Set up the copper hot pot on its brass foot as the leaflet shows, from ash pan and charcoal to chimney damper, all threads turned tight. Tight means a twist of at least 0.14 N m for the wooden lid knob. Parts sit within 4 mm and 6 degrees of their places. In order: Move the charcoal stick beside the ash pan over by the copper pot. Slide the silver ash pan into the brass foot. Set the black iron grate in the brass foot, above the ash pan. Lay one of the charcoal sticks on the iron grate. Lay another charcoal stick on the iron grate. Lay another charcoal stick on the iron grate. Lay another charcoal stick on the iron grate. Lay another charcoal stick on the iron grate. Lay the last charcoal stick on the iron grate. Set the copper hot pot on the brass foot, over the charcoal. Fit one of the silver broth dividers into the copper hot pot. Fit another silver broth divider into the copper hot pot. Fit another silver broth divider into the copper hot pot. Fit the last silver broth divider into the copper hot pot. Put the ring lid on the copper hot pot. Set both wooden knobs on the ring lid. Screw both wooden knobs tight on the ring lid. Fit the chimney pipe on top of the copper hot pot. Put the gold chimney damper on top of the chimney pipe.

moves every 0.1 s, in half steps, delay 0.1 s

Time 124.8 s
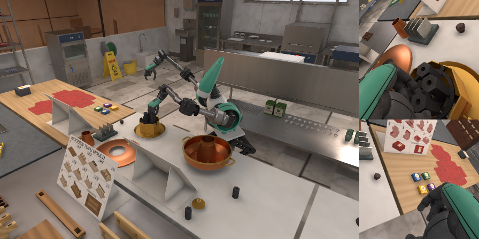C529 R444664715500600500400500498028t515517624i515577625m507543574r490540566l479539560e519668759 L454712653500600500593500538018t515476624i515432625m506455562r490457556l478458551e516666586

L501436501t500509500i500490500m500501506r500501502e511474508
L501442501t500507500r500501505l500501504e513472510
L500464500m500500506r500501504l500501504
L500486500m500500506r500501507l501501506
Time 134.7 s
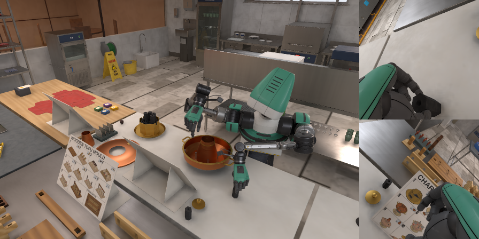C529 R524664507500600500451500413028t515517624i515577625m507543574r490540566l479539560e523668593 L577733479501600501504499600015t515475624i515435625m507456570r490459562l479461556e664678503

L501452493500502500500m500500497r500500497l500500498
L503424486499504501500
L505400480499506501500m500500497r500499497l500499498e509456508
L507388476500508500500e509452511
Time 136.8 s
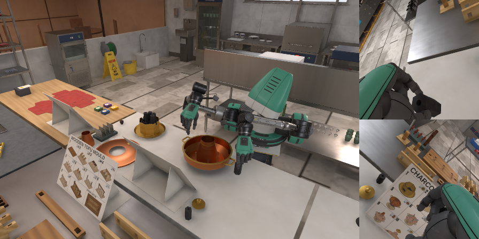C529 R516664515499600500446500416028t515517624i515577625m507543574r490540566l479539560e519669602 L569684472499600500521500598015t515475624i515435625m507455563r490458556l479459551e655661511

L499498504499500499500 B494462430
B493459425
B493458424
B494459426
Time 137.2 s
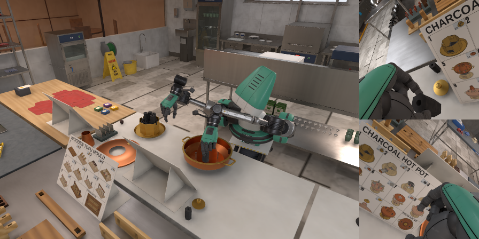C529 R486664550500600500431500427028t515517624i515577625m507543574r490540566l479539560e507669635 L531684499500600500539500592015t515475624i515435625m507455563r490458556l479459551e623661520

B494462431
B495467440
B496473452
B498481466
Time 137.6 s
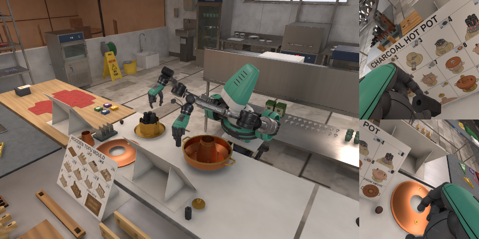C529 R465665592500600500418500442028t515517624i515577625m507543574r490540566l479539560e502669670 L499684533501600499557500582015t515475624i515435625m507455563r490458556l479459551e593661535

B499490481
L503500494 B501495490
B503492485
B506485471
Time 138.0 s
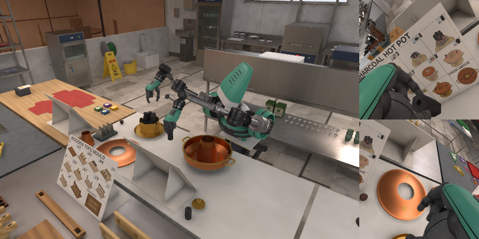C529 R460664607500600500415500448028t515517624i515577625m507543574r490540566l479539560e502669683 L489684546500600499562501578015t515475624i515435625m507455563r490458556l479459551e584661541

B509478455
B512471443
B513466433
B514463427
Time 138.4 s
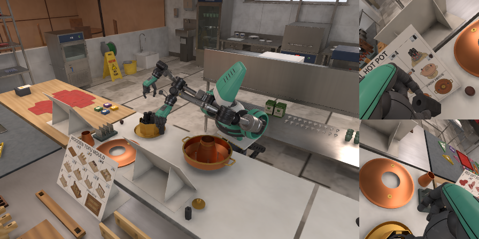C529 R450664630500600500409500459028t515517624i515577625m507543574r490540566l479539560e501669700 L472684565500600500571500570015t515475624i515435625m507455563r490458556l479459551e565661550

B514462424
B514462425
B513464428
Lt500486497r500499499l500499500 B512468435
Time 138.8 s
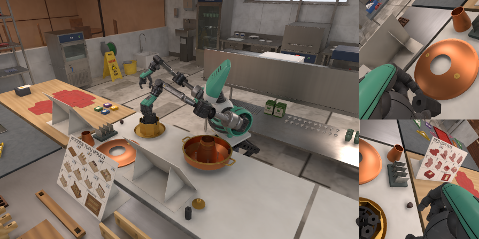C529 R439664674500600500402500479028t515517624i515577625m507543574r490540566l479539560e504669732 L447684606500600499584500554015t515475624i515435625m507455563r490458556l479459551e535661572

B510473446
B508480460
B505488475
hold
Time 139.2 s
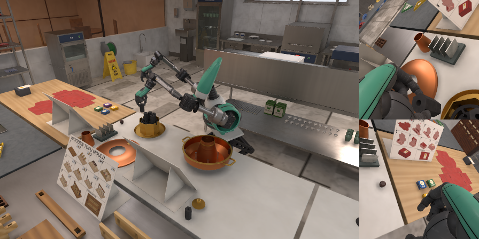C529 R437665709500600499400500494028t515517624i515577625m507543574r490540566l479539560e511669755 L435685640500600499592500540015t514475624i515435625m507455563r490457556l478458551e516661592

hold
hold
hold
hold
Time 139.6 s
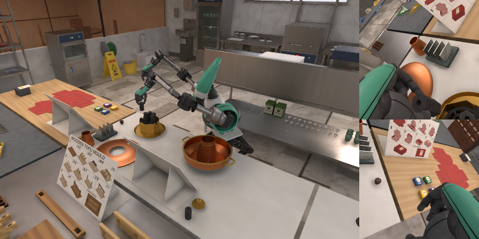C529 R438664711500600500400500496028t515517624i515577625m507543574r490540566l479539560e512669757 L434684643500600499592500538015t514475624i515435625m507455563r490457556l478458551e514661594

hold
hold
hold
L510518507500502500500
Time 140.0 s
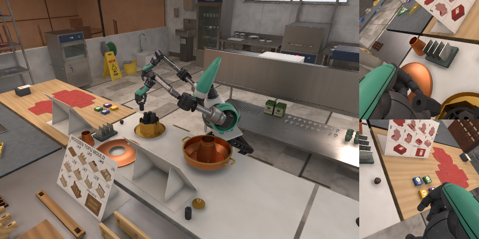C529 R438664711500600500400500496028t515517624i515577625m507543574r490540566l479539560e512669757 L434684643500600499592500538015t514475624i515435625m507455563r490457556l478458551e514661594

L517536517500504500500
L517546517
L510540510501502499500
L504524504
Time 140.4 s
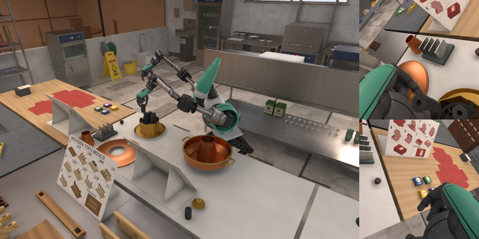C529 R438664711500600500400500496028t515517624i515577625m507543574r490540566l479539560e512669757 L436690645500600499593501537015t514475624i515435625m507455563r490457556l478458551e514663591

L503508500
hold
hold
L499504504500496500500
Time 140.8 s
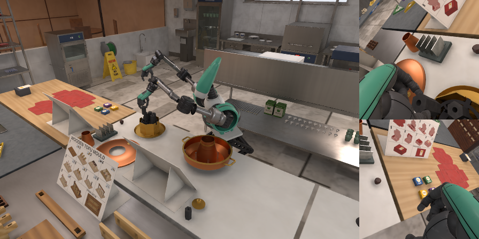C529 R438664711500600500400500496028t515517624i515577625m507543574r490540566l479539560e512669757 L437694646500600500593500536015t514475624i515435625m507455563r490457556l478458551e513664590

L497514506499494499500
L497526506
L500536503500498500500
L503540500
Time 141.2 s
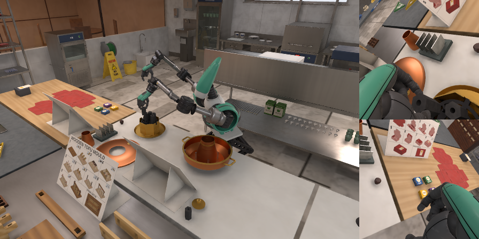C529 R438664711500600500400500496028t515517624i515577625m507543574r490540566l479539560e512669757 L436696647501600499592499539015t514475624i515435625m507455563r490457556l478458551e512665592

L501538499e498510487
L500532500t502486497
L500526500
L501526499
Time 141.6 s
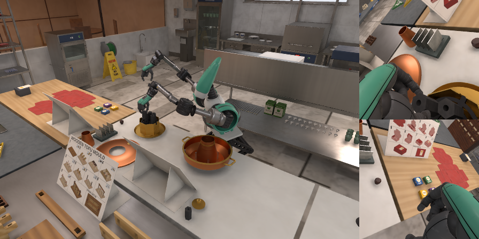C529 R438664711500600500400500496028t515517624i515577625m507543574r490540566l479539560e512669757 L437704647501600500592500539015t514475624i515435625m507455563r490457556l478458551e512668590

L501526499
L501524501
L500520500
L500514500
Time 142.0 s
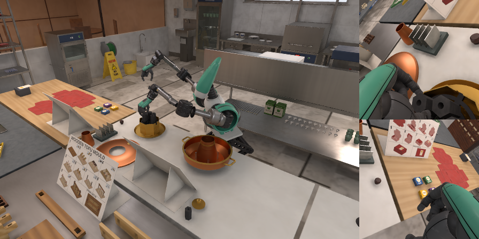C529 R438664711500600500400500496028t515517624i515577625m507543574r490540566l479539560e512669757 L437710647501600499592500540015t515475624i515435625m507455563r490457556l478458551e511670588

L500510500
hold
hold
hold
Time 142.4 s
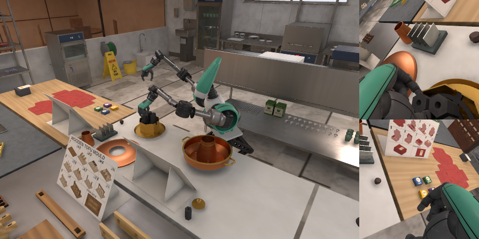C529 R438664711500600500400500496028t515517624i515577625m507543574r490540566l479539560e512669757 L436712647501600500592500540015t515475624i515435625m507455563r490457556l478458551e510671588

Lt501489497i502511497
L503500500t500496499i500504499
Lt500501500i500499500
L500494500t500501500i500499500
L500470500t500502500i500498500
L504442493t500502500i500498500
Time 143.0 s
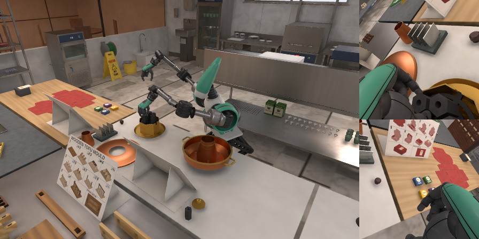C529 R438664711500600500400500496028t515517624i515577625m507543574r490540566l479539560e512669757 L436711646501600499592499540018t515477624i515433626m507455563r490457556l478458551e511671588

L520426469t500506500i500493500m500501502r500501501l500501501e520464472
L536428437500502500500t500509500i500489500m500501506r500501502l500500503e528460438
L549438416500504500500t500506500i500491500r500502506l500501504
L554450408m499500506r500501504l501502506
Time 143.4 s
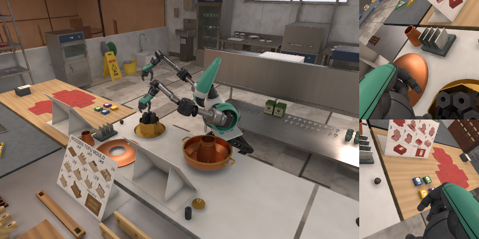C529 R438664712500600500400500496028t515517624i515577625m507543574r490540566l479539560e512668757 L443696636500600499592500538030t515484624i515423626m507456567r490459558l478458554e516664578

L556460403500502500500m499500506
L557464402500504497500r500502503l500501502e553494403
L558466403500504497500m500500504r500502503l500500502e557498410
L560466402r500501503e561500417
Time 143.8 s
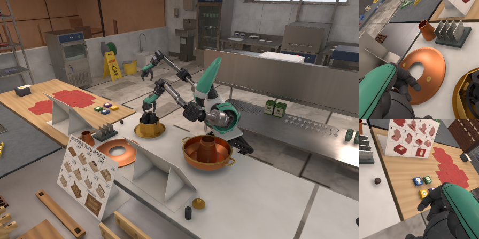C529 R438664711500600500400500496028t515517624i515577625m507543574r490540566l479539560e512668757 L453689619500600500593500536031t515485624i515422625m506456573r490460562l478460558e523662563

L558470400499502499500r500500502e564508420
L557466399499504499500e567512426
L558468400500504497500r500499501l501501501e570516431
L558470400500504497500r500499501e572518439
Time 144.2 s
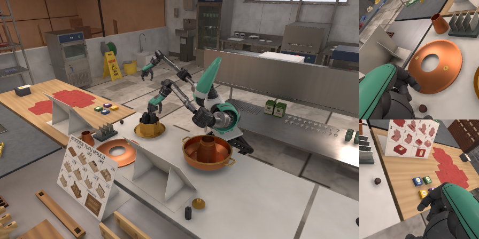C529 R438664711500600500400500496028t515517624i515577625m507543574r490540566l479539560e512668757 L465682599499600499594501534031t515485624i515422625m506456574r490461565l478460559e536664546

L557466402r500499501e573518446
L557468402500502500500e572522453
L558468403500502500500e572524458
L556468406499504499500e566522467
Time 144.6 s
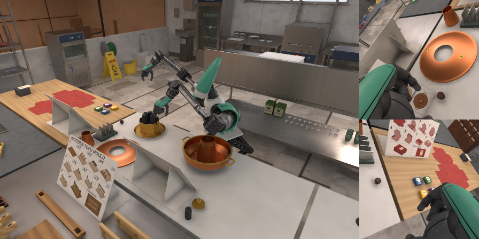C529 R438664711500600500400500496028t515517624i515577625m507543574r490540566l479539560e512669757 L477676578499600500595501532031t515485624i515422625m506456574r490460566l479461560e551668534

L546474422
L535480442
L520490469501500499500
hold
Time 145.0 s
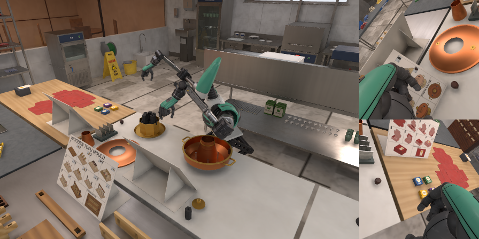C529 R438664711500600500400500496028t515517624i515577625m507543574r490540566l479539560e512669757 L485671564500600499595501530031t515485624i515422625m506456574r490460566l479461560e563672529

hold
hold
L500498500
hold
B495505499
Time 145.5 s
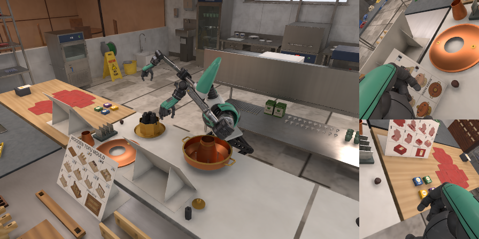C529 R438664711500600500400500496028t515517624i515577625m507543574r490540566l479539560e512669757 L486671563500600500595500530031t515485624i515422625m506456574r490460566l479461560e564672528

L500500500 B486513498
B476522498
B469529498
B465534497
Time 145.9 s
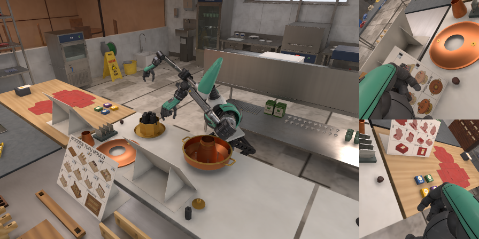C529 R443665709500600500400500496028t515517624i515577625m507543574r490540566l479539560e518669754 L490671561501600500595499530031t515485624i515422625m506456574r490460566l479461560e569672525

B464535496
B466533497
B471528497
B478520498
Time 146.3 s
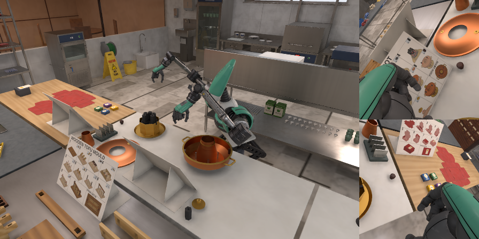C529 R462664699500600500400500497028t515517624i515577625m507543574r490540566l479539560e536669744 L508671550500600500596500529031t515485624i515422625m506456574r490460566l479461560e585672515

B488510499
hold
hold
hold
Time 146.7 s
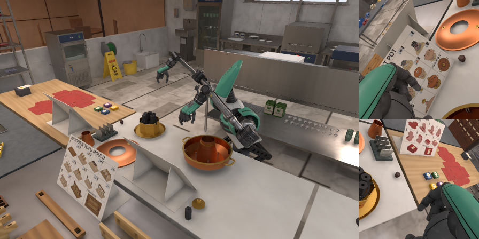C529 R470664696499600500400499498028t515517624i515577625m507543574r490540566l479539560e543669740 L515671547500600500596500529031t515485624i515422625m506456574r490460566l479461560e591673511

hold
hold
hold
hold
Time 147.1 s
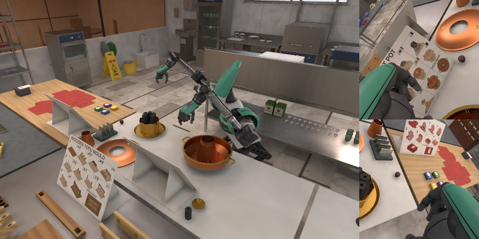C529 R469664696500600500400500498028t515517624i515577625m507543574r490540566l479539560e543669740 L514671547500600500596500529031t515485624i515422625m506456574r490460566l479461560e591672511

L515494479
L536488452500502500500
L557488425500504500500
L566494413500504500500
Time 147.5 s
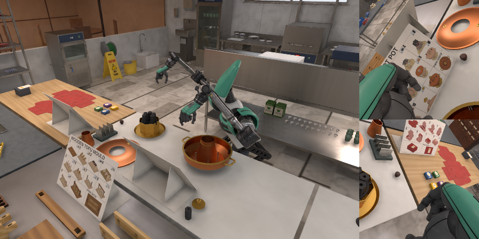C529 R468665696500600500400500498028t515517624i515577625m507543574r490540566l479539560e543669740 L517670543500600500596500528031t515485624i515422625m506456574r490460566l479461560e595674510

L567498406500504500500
L564500403500504500500
L554500399500504500500
L543500394499504499500
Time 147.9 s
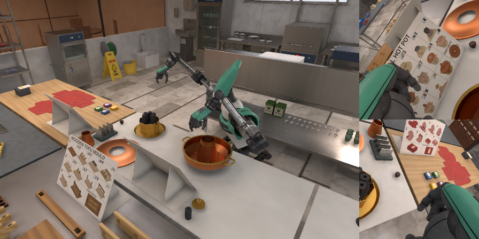C529 R469664696500600500400500498028t515517624i515577625m507543574r490540566l479539560e543669740 L532669521499600500597501525031t515485624i515422625m506456574r490460566l479461560e610684506

L530500389499504499500
L516500387499504499500
L502500387499504499500
L488500387499504499500
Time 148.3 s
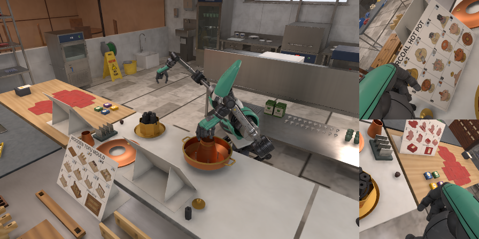C529 R469664696500600500400500498028t515517624i515577625m507543574r490540566l479539560e543669740 L537669502500600500597500522031t515485624i515422625m506456574r490460566l479461560e613686506

L475500389499504499500e468476505
L466502391497504500500e459464505
L458500394497504500500e442460510
L452504397e429454518
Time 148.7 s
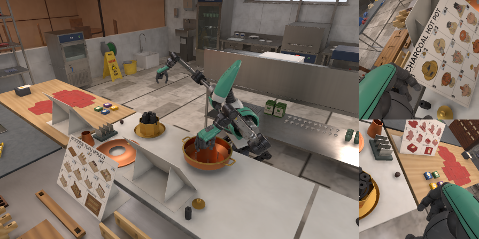C529 R469664696500600500400500498028t515517624i515577625m507543574r490540566l479539560e543669740 L533669478501600501598499519031t515485624i515422625m506456574r490460566l479461560e607681507

L448524404497502500500e425460522
L452544411496502501500
L460570427497502500500
L470588442
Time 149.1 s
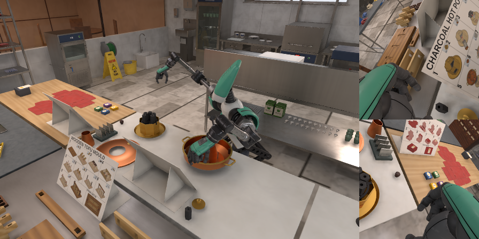C529 R469664696500600500400500498028t515517624i515577625m507543574r490540566l479539560e543669740 L523674459500600501599500516031t515485624i515422625m506456574r490460566l479461560e592673511

L476600456497500500500
L483606466
L487610476499502501500
L491612483
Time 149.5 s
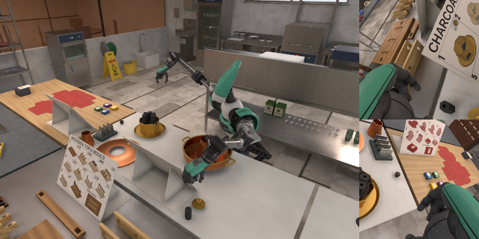C529 R469664696500600500400500498028t515517624i515577625m507543574r490540566l479539560e543669740 L518694449501600500599499516031t515485624i515422625m506456574r490460566l479461560e587679510

L493612490
L496608496
L499590499e532530490
L500568500
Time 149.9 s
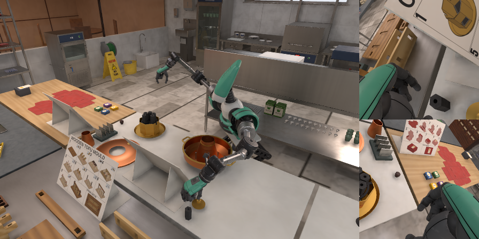C529 R469664696500600500400500498028t515517624i515577625m507543574r490540566l479539560e543669740 L516717446501600500599499515031t515485624i515422625m506456574r490460566l479461560e593690507

L500536500
L499514501
hold
hold
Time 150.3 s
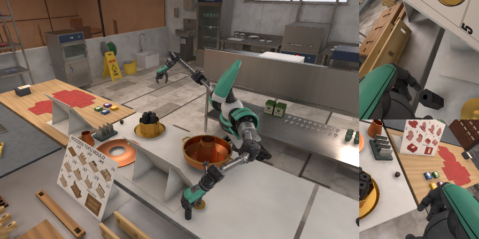C529 R469664696500600500400500498028t515517624i515577625m507543574r490540566l479539560e543669740 L516726446500600500599500515031t515485624i515422625m506456574r490460566l479461560e596692506

L487506502500500503500
L476518502499502504500
L479530502
L490534502
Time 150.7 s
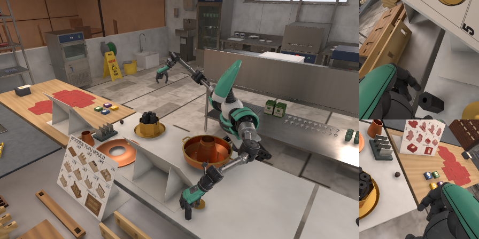C529 R469664696500600500400500498028t515517624i515577625m507543574r490540566l479539560e543669740 L513729446499600500599501514031t515485624i515422625m506456574r490460566l479461560e594693507

L500522500
hold
hold
hold
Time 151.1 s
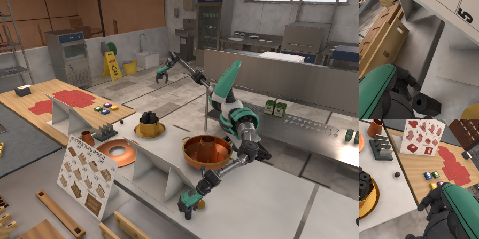C529 R469664696500600500400500498028t515517624i515577625m507543574r490540566l479539560e543669740 L513733446498600500599502514031t515485624i515422625m506456574r490460566l479461560e595694506

Lt500497500i500503500
Lt500495500i500505500
Li500505500
Lt500496500i500505500
Lt500497500i500505500
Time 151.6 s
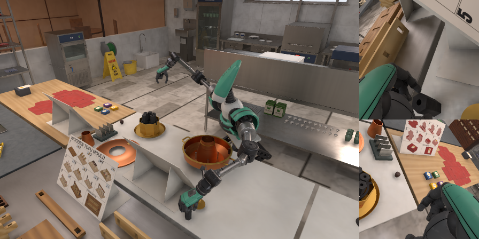C529 R469664696500600500400500498028t515517624i515577625m507543574r490540566l479539560e543669740 L513733446498600500599502514024t515480624i515426626m506456574r490460566l479461560e595694506

Lt500497500i500505500
Lt500497500i500506500
Lt500496500i500506500
Lt500496500i500506500
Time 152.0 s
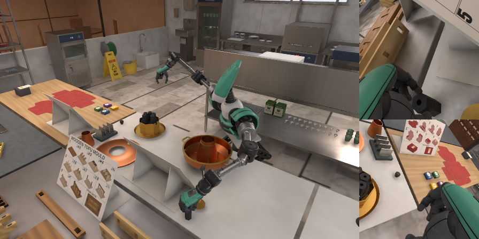C529 R469664696500600500400500498028t515517624i515577625m507543574r490540566l479539560e543669740 L512733446498600500599502514019t515478624i515431626m506456574r490460566l479461560e595694506

Lt500496500i500504500
Li500506498m500500499l500500499
Lt501491498i502511497m500500497r500500497l500500498
Lt501486496i502515495l501500497
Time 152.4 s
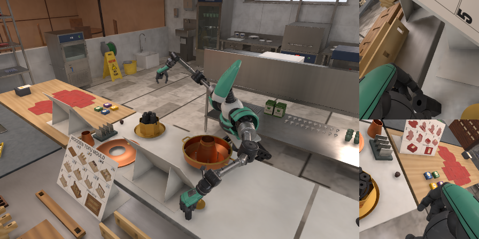C529 R469664696500600500400500498028t515517624i515577625m507543574r490540566l479539560e543669740 L512733446498600500599502514016t515476625i515435626m506456574r490460566l479461560e595694506

Lm500500497r500500497
L503494500t501485496i502515495m500500497r500500497l501499497
L514476503i502515496m500500497r500500497
L531456503m500500497l500500498
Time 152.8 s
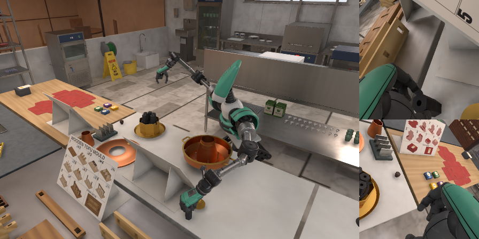C529 R469664696500600500400500498028t515517624i515577625m507543574r490540566l479539560e543669740 L513732446499600500599501514015t515475624i515436625m506456570r490460562l479461556e595694506

L561450507m500500497r500500497l500500498
L588454510
L605460513m500500497r500499497l500499498
L603462517503502500500
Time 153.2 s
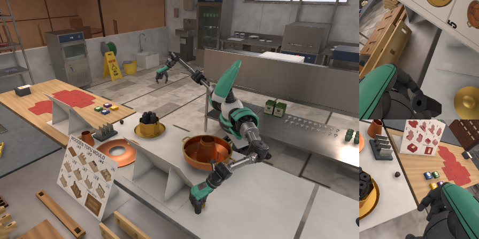C529 R469664696500600500400500498028t515517624i515577625m507543574r490540566l479539560e543669740 L527723448498600499599502514015t515475624i515436626m506456567r490460559l479460554e607693505

L581462537503512500500m500500497l500499498
L549460562503522500500
L504462582501530499500m500499498r499499499
L468466592501536499500
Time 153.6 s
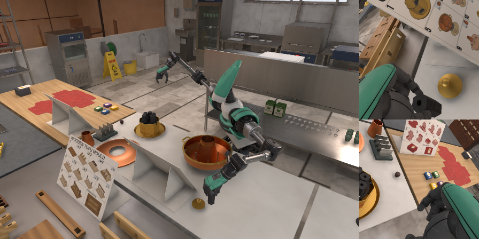C529 R469664696500600500400500498028t515517624i515577625m507543574r490540566l479539560e543669740 L541715457498600499600502504015t515475624i515436626m506456564r490459557l478459552e624693507

L446472595503540500500l500499499
L439474594503540500500r500498499
L437476593501538499500
L437474593500538500500
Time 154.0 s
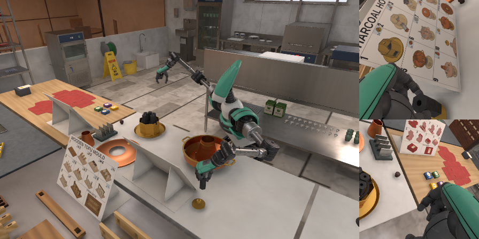C529 R469664696500600500400500498028t515517624i515577625m507543574r490540566l479539560e543669740 L530710476499600500597501477015t515475624i515436626m506455563r490458556l478458551e622692507

L440476592503538500500
L440476592503538500500
L440476592500536500500e439488496
L440474592500536500500e435486501
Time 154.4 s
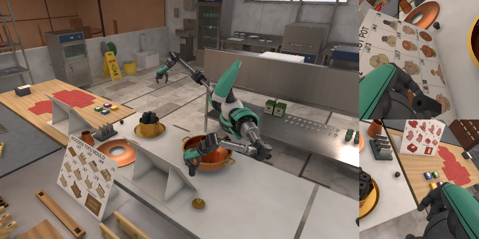C529 R469664696500600500400500498028t515517624i515577625m507543574r490540566l479539560e543669740 L517704497499600500586501449015t515475624i515436626m506455563r490457556l478458551e608691505

L440474592500538500500e431480505
L440478592500538500500e425486511
L439474591501536501500e421484515
L440476592501536501500e418484521
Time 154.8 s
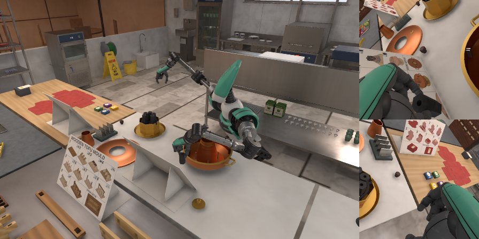C529 R469664696500600500400500498028t515517624i515577625m507543574r490540566l479539560e543669740 L506700514499600500572501431015t515475624i515436626m506455563r490457556l478458551e597688506

L441476591500538500500e415484529
L443476592500538500500e415480535
L440476592500536500500
L440476592500536500500
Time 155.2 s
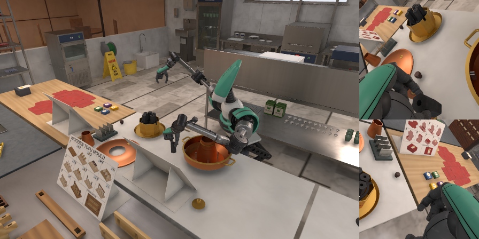C529 R469664696500600500400500498028t515517624i515577625m507543574r490540566l479539560e543668740 L494695533499600501551501414015t515475624i515436626m506455563r490457556l478458551e579685512

L440474592500538503500
L444476588500536503500
L455480574499528501500
L468486555500520500500
